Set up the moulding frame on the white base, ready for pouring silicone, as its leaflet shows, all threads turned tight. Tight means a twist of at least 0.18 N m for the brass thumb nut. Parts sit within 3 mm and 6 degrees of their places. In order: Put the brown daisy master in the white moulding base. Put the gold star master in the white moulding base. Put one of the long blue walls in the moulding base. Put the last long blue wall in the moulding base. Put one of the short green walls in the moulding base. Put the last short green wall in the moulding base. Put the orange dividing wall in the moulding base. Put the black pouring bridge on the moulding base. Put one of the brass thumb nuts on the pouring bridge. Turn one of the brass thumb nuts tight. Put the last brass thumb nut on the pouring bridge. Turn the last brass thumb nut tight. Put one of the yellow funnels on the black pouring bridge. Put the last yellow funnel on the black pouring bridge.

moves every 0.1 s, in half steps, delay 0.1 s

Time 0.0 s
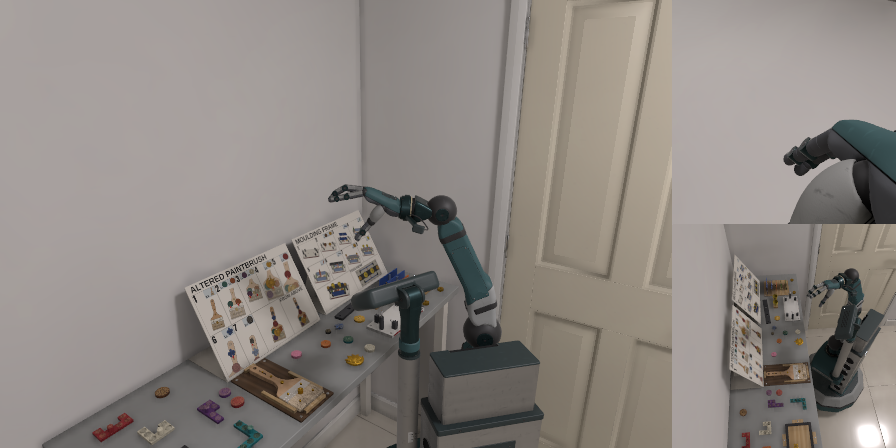C519 R503593526416554506447417516096t515488623i521606624m504606625e592672518

hold
R500498500
R500494500e500494500
R500486500e503486500
R500480500e503478500
R500474500e503474500
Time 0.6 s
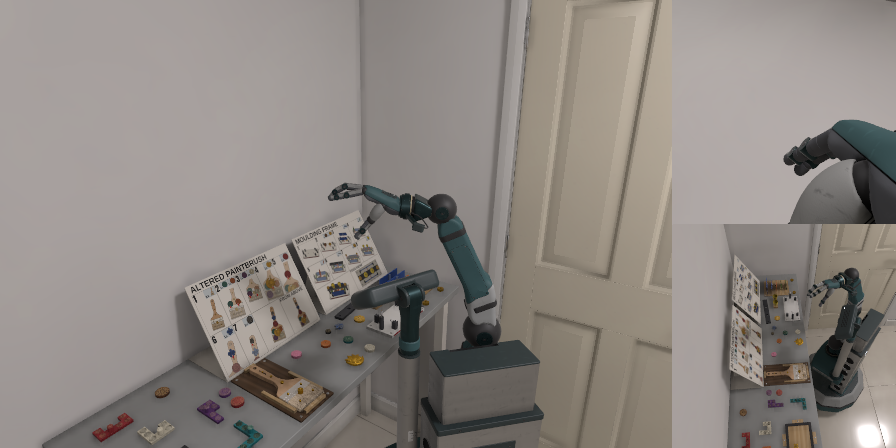C519 R503590526416554506447417516096t515488623i521606624m504606625e592670518

R500468500e501468499
R500462500e500462500
R500456500e494458500
R500450500e486456502
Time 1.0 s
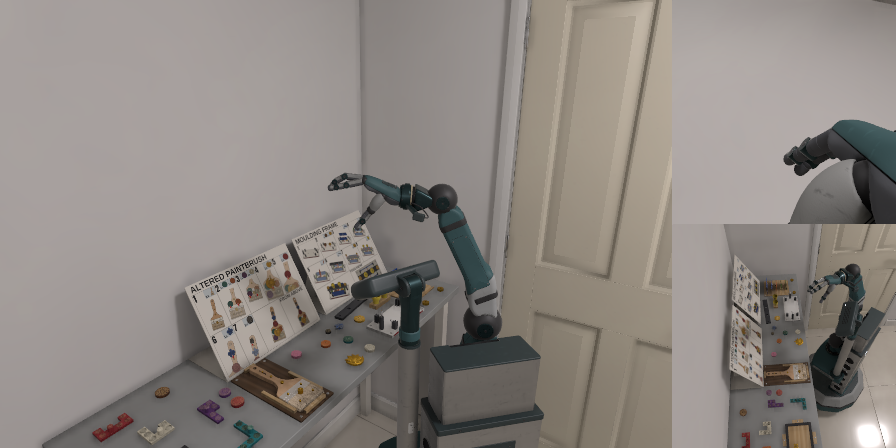C519 R503583526416554506447417516096t515488623i521606624m504606625e591662518

R500448500e480454502
R500452500e487456501
R500458500e500458500
R500460500e506460500
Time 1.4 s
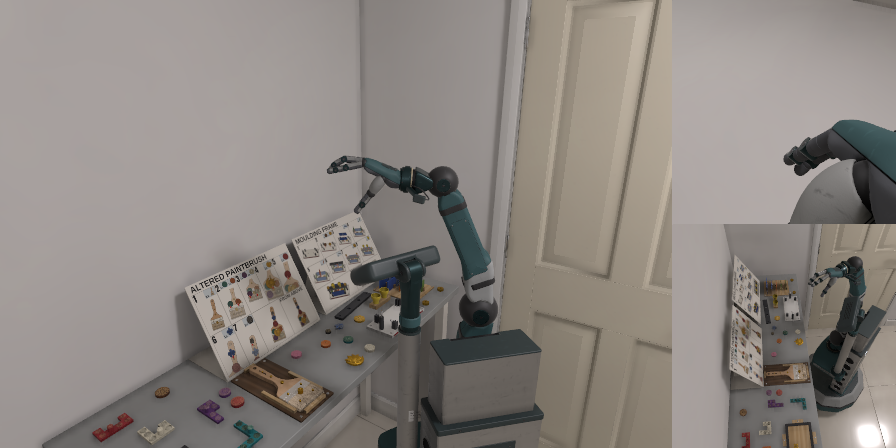C519 R503573526416554506447417516096t515488623i521606624m504606625e588654519

R500460500e504458499
R500458500e501458499
R500458500e500458500
R500456500e497458500
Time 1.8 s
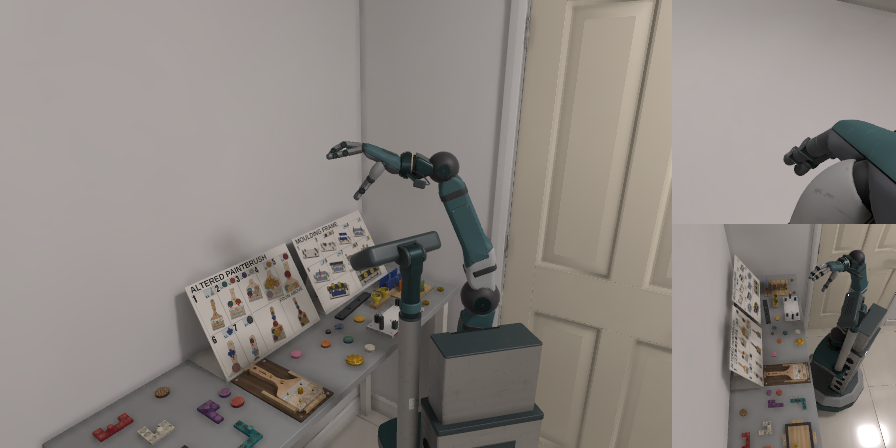C519 R503563526416554506447417516096t515488623i521606624m504606625e589643519

R500458500e503458500
R500458500e503458500
R503458500e504458499
R500458500e500458500
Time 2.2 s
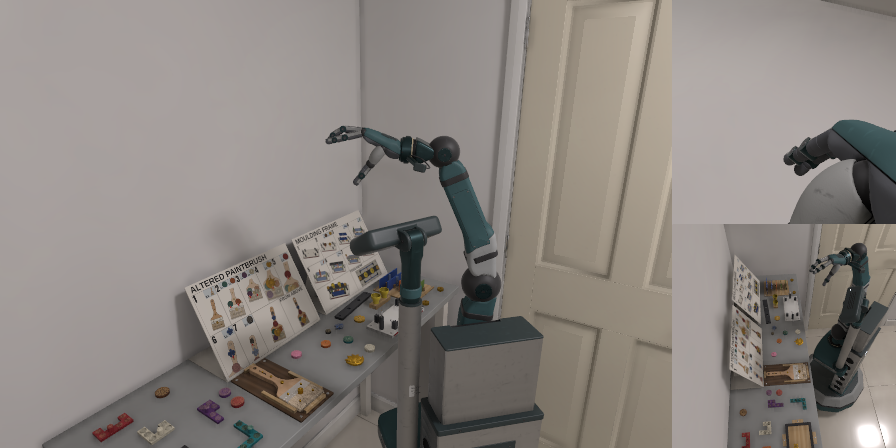C519 R503554526416554506447417516096t515488623i521606624m504606625e589634519

R500458500e500458500
R500456500e496458501
R500456500e497458500
R500460500e503458500
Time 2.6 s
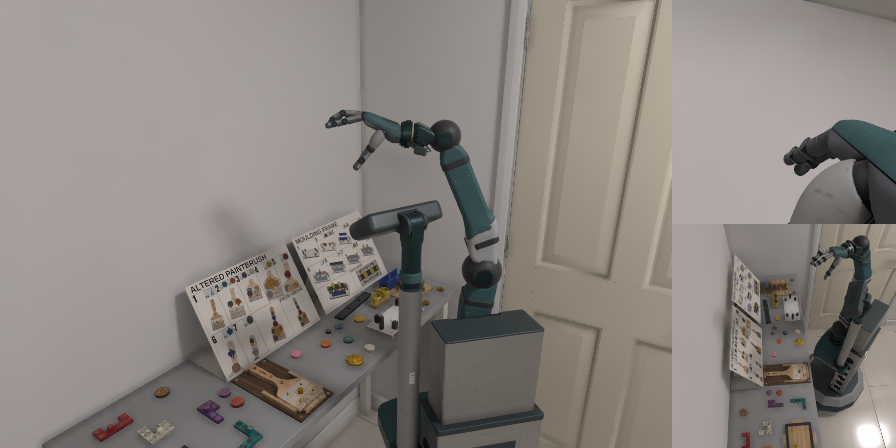C519 R503544526416554506447417516096t515488623i521606624m504606625e588624519

R500462500e507460499
R501458501e499458501
R500456500e497458500
R500460500e503458500
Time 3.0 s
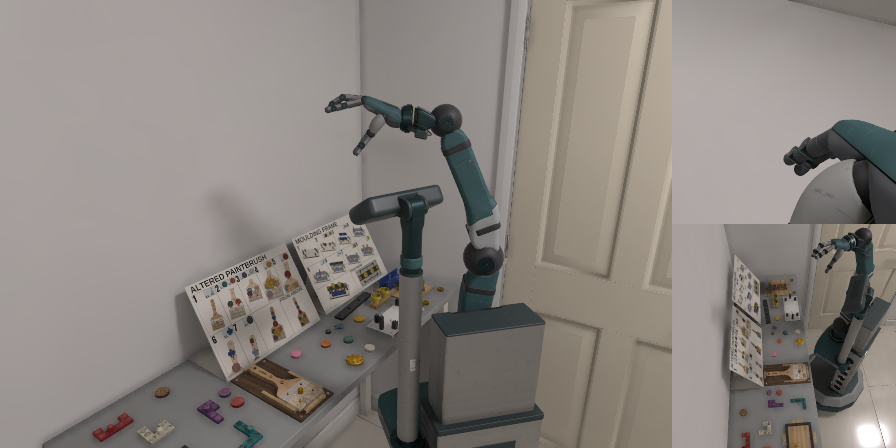C519 R503536526416554506447417516096t515488623i521606624m504606625e588615519

R500462500e506460500
R500458500e497460500
R500458500e499460501
R500458500e500458500
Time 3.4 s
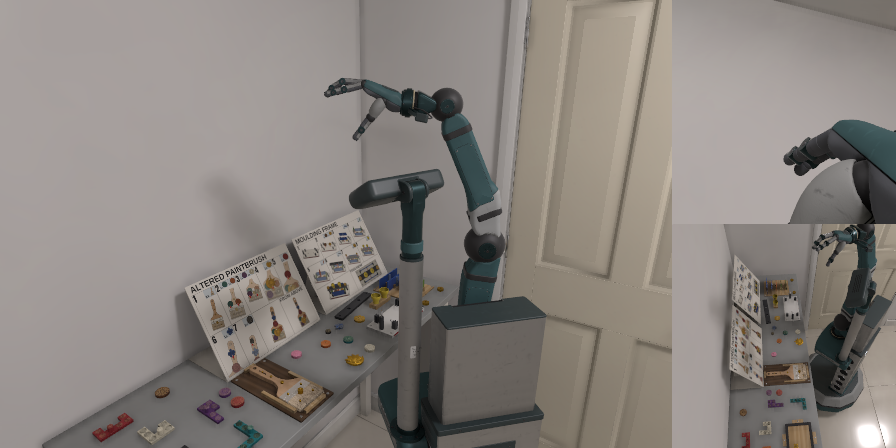C519 R503527526416554506447417516096t515488623i521606624m504606625e589607519

R503456500e500458500
R500458500e500458500
R499460501e500458500
R500460500e501460499
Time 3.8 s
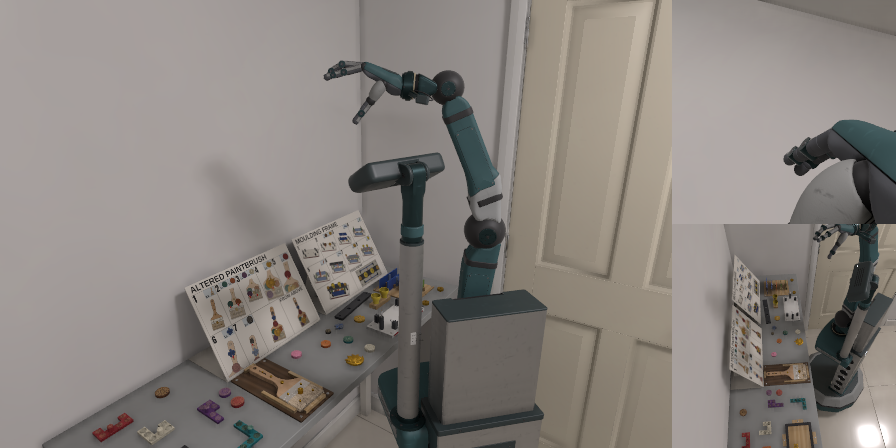C519 R503518526416554506447417516096t515488623i521606624m504606625e588598519

R500460500e503460500
R500460500e503460500
R500458500e500460500
R500460500e503460500
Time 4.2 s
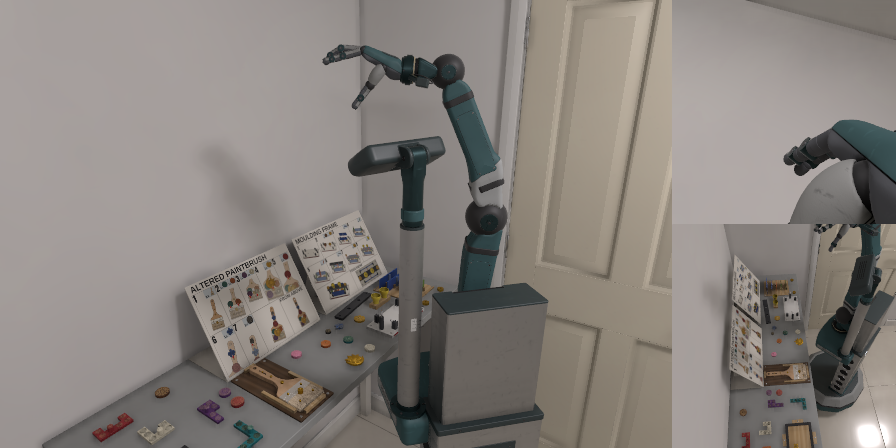C519 R503509526416554506447417516096t515488623i521606624m504606625e589589519

R500458500e500458500
R501458499e501458499
R500460500e503458500
R500464500e510460499
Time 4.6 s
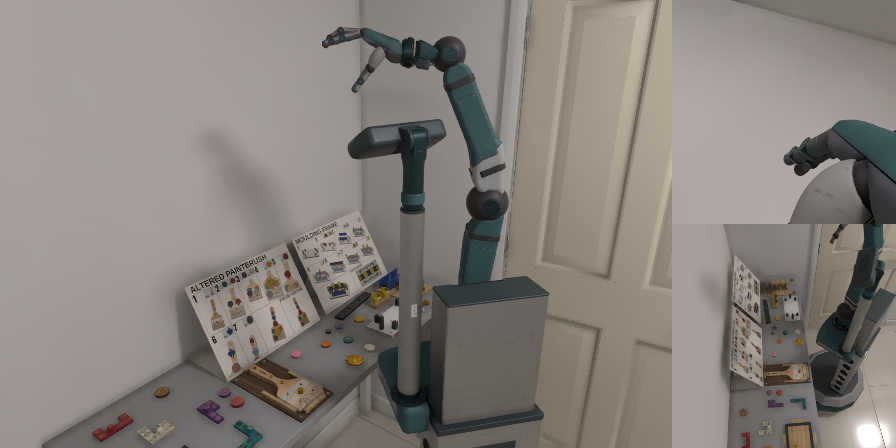C519 R503500526416554506447417516096t515488623i521606624m504606625e589580519

R501468501e520462498
R503474500e519470497
R501482499e507480499
R500488500e500488500
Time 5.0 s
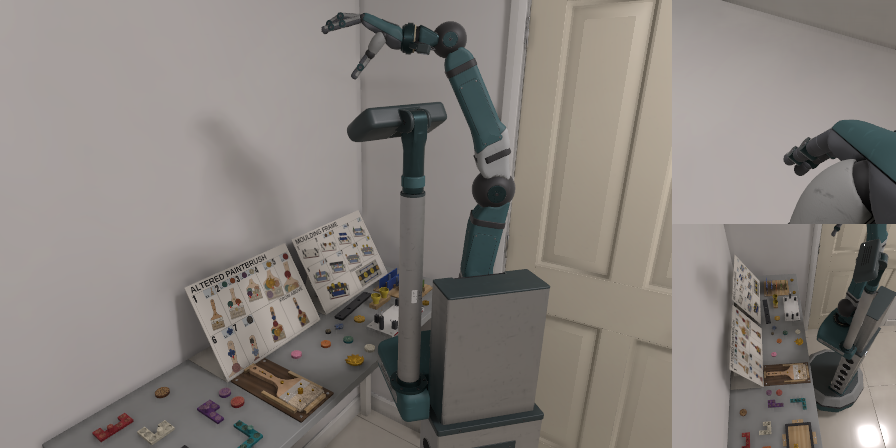C519 R503494526416554506447417516096t515488623i521606624m504606625e592573518

R499494501
hold
hold
hold
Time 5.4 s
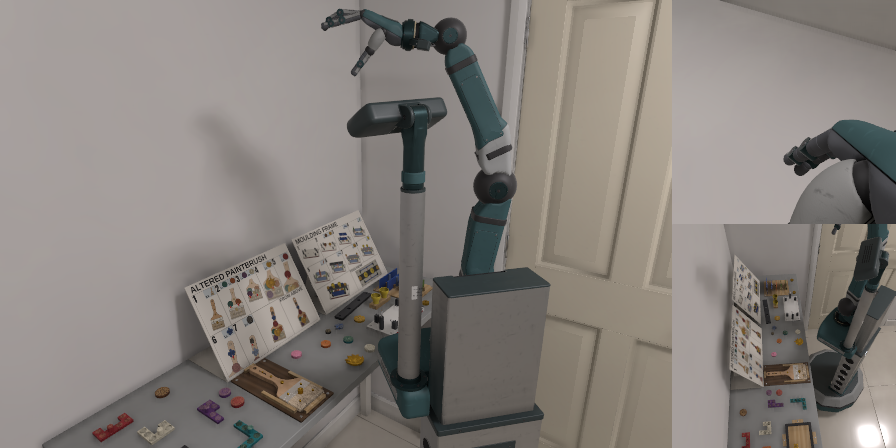C519 R503493526416554506447417516096t515488623i521606624m504606625e592573518

hold
R483508508500502497500t500511501i500489501m500488500
R464518520500506494500
R439528534500510492500t500513501i500487500m500488500
R424540545498512489500t500512500i500489500m500488500
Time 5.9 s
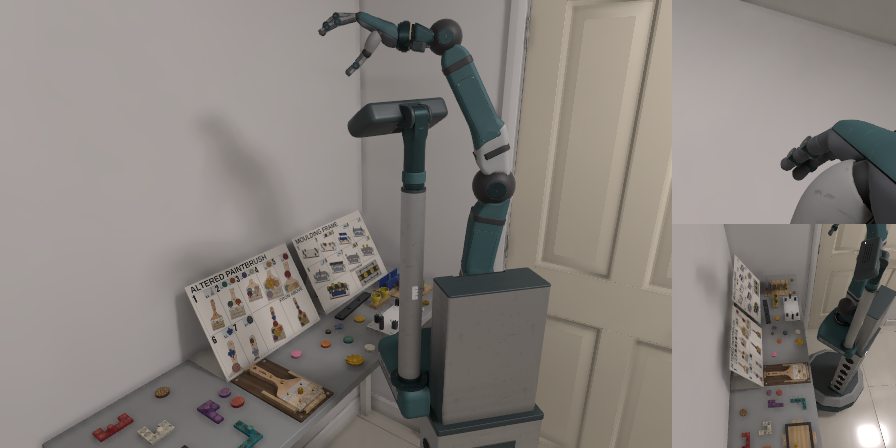C519 R498495529418556508445418517082t515498624i521595625m504596625e589572518

R407556555498512486500t500512500i500488500m500488500
R394568565498512483500t500503500i500499500m500497500
R387580566498510483500t500508500i500494500m500498500
R387588560497508481500t500503500i500496500m500496500
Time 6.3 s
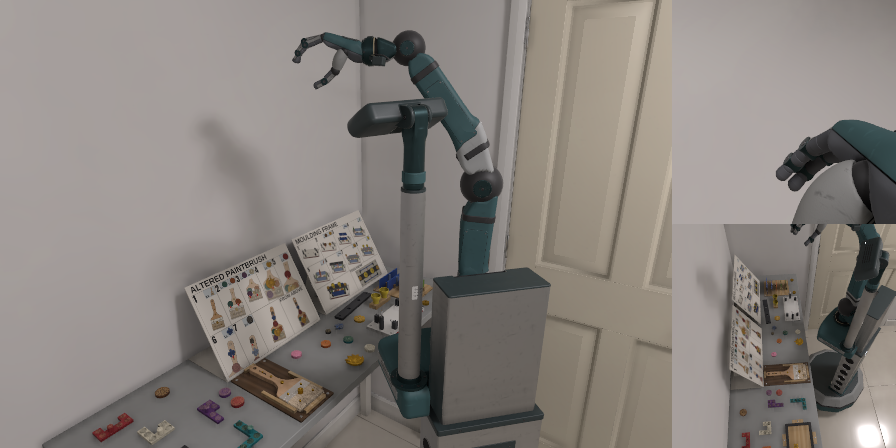C519 R477509541426566514438425523062t515508625i521585626m504586625e580571519

R394594551497504481500t500503500
R396600546497504481500t500507499i500495499
R399606541497502481500t501518498i500488499m500494499
R402612535497500481500t500499500i500501500m500499500
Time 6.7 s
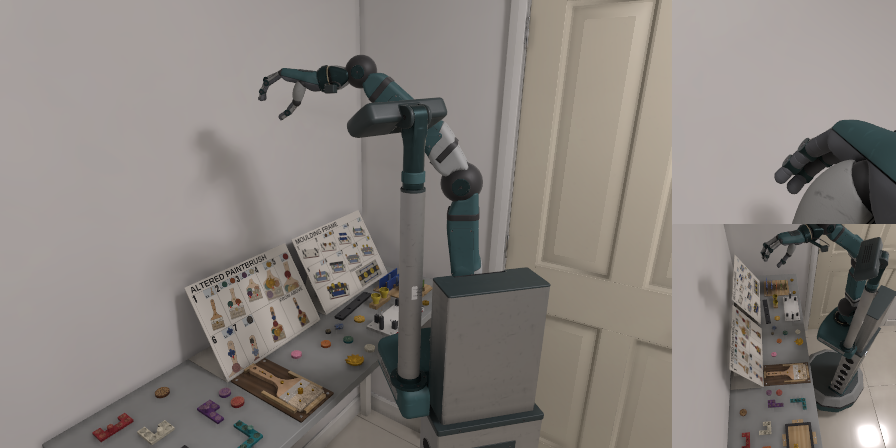C519 R457527551435575514430434527052t515514624i521579625m504581625e572571522

R408616530497500481500t500494500
R413622523497498481500
R417624511497496481500t500496500
R421626497497494481500
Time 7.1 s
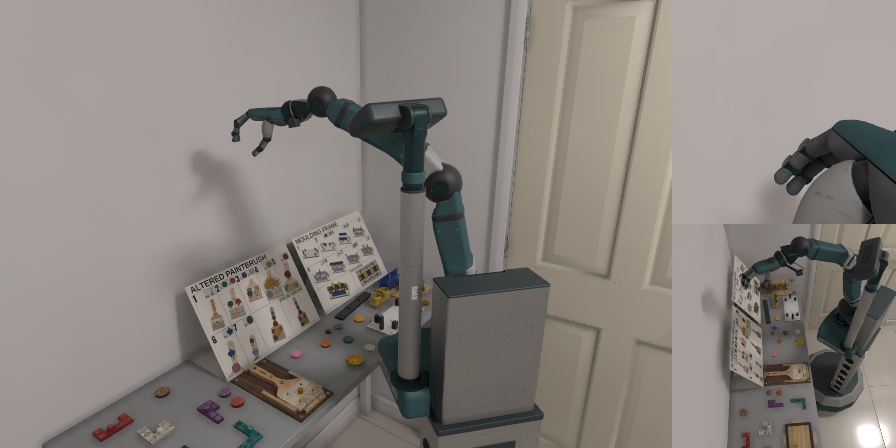C519 R434557558448585512420447528051t515514624i521580625m504580625e558573525

R426628481498492483500
R429628467498490483500
R436628450498488483500
R442624437498486483500
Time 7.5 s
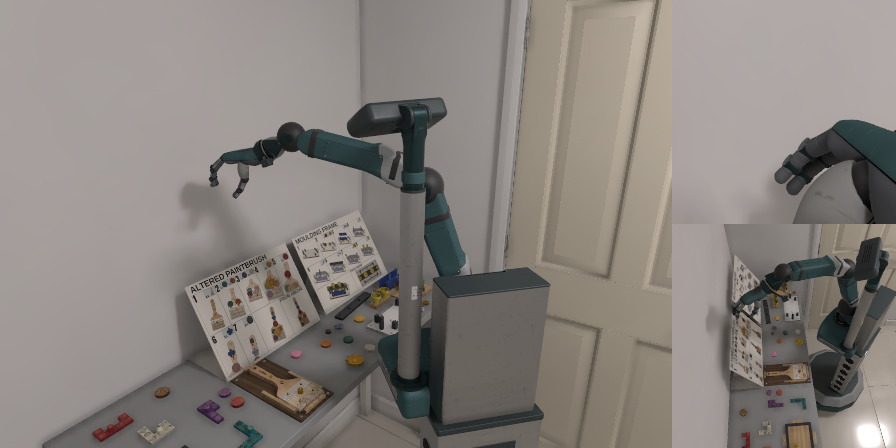C519 R419585553460591507412459524052t515513624i521580625m504580625e548576527

R451622426498484483500
R457618415499484484500
R465614405498482486500
R473608397498482486500
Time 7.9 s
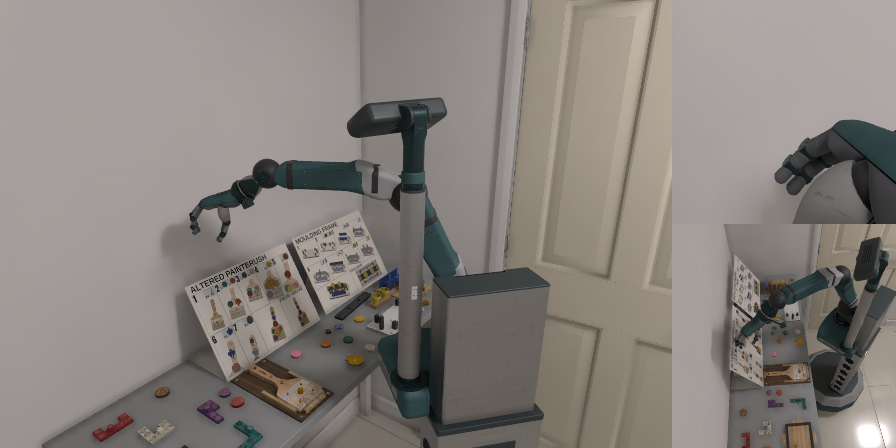C519 R409612536471596502405471513052t515513624i521580625m504580625e538579524

R482604389499480487500
R488602383501480486500
R497598381501480486500
R504598380502480487500
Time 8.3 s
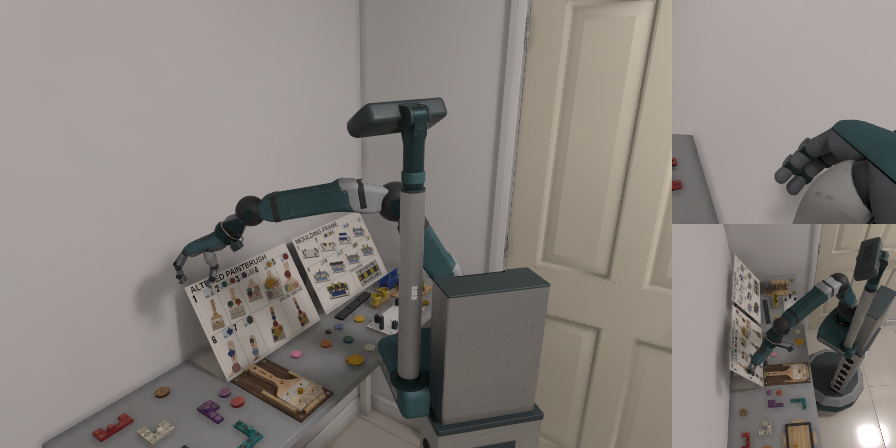C519 R406635513482598499402482499052t515513624i521580625m504580625e531583519

R514596379500478489500
R522596379502480487500
R528596382502480487500
R533596385503480489500
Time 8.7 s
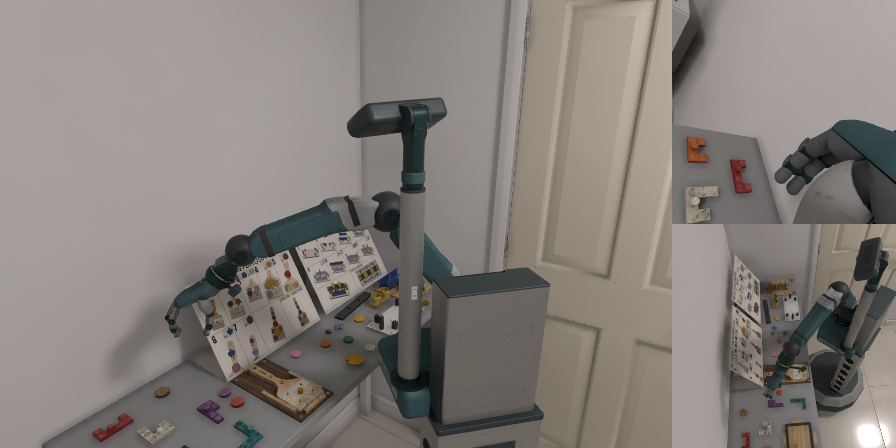C519 R409656487491600498402491483052t515513624i521580625m504580625e526587511

R536582400502482490500
R536566418503484492500
R530548440502488493500
R522536456502492496500
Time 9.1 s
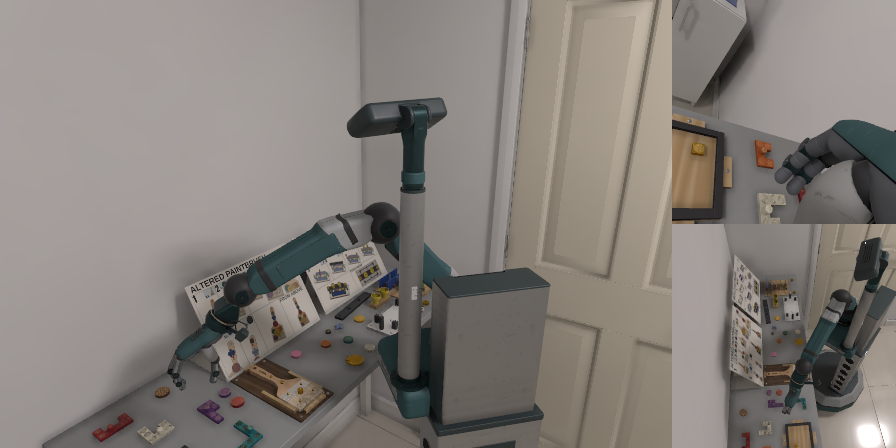C519 R417673468499600500405499470052t515513624i521580625m504580625e523591504

R512520475
hold
hold
hold
